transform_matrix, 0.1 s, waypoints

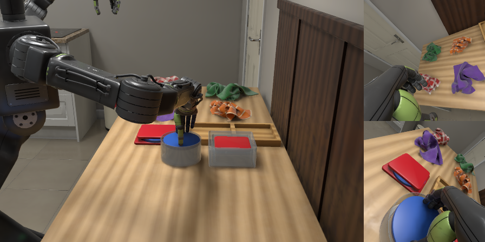R 461 -177 84, -1 3 -100, 41 91 2, 76, tips 15 0 124, 21 93 126, 4 88 124, -12 94 122, -28 95 107. L 395 373 446, 0 0 -100, -100 0 0, 55, tips 15 -12 124, 21 -82 126, 4 -82 125, -12 -83 122, -27 -84 109. Base. Camera -46 -1216 591, 41 83 -37, 90 -44 0
right matrix: -0.913 0.407 -0.015 0.461 0.406 0.913 0.031 -0.177 0.026 0.023 -0.999 0.084; gripper: 0.076; thumb: 0.015 0.000 0.124; index: 0.021 0.093 0.126; middle: 0.004 0.088 0.124; ring: -0.012 0.094 0.122; little: -0.028 0.095 0.107
left matrix: 0.000 -1.000 0.000 0.395 -1.000 0.000 -0.003 0.373 0.003 0.000 -1.000 0.446; gripper: 0.055; thumb: 0.015 -0.012 0.124; index: 0.021 -0.082 0.126; middle: 0.004 -0.082 0.125; ring: -0.012 -0.083 0.122; little: -0.027 -0.084 0.109
base: 0.000 0.000 0.000

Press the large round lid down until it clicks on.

right matrix: -0.914 0.404 -0.035 0.458 0.403 0.915 0.036 -0.180 0.047 0.019 -0.999 0.066; gripper: 0.082; middle: 0.004 0.096 0.126
left matrix: 0.000 -1.000 -0.001 0.397 -1.000 0.000 -0.001 0.372 0.001 0.001 -1.000 0.446; middle: 0.004 -0.081 0.125; little: -0.028 -0.085 0.109
base: 0.000 0.001 0.000
